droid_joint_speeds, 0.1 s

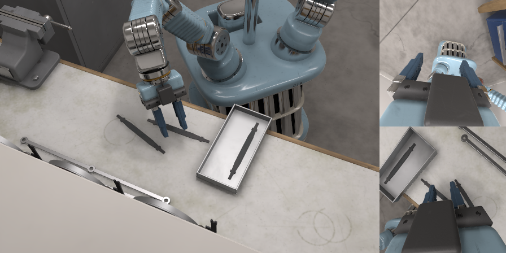R joints 52 13 53 50 -25 88 -19, 512 -463 957, 51 4 -86, 7 -100 0, 36. L joints -33 13 -11 59 -18 115 15, 425 202 960, 0 0 -100, 0 -100 0, 94. Torso joints 253. Camera 1062 -579 1818, -52 15 -84, 35 94 -5

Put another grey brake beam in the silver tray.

[0.11, 0.30, 0.07, -0.62, 0.14, 0.53, -0.97, 0.61, 0.00, 0.00, 0.00, 0.00, 0.00, 0.00, 0.00, 0.00, 0.000]
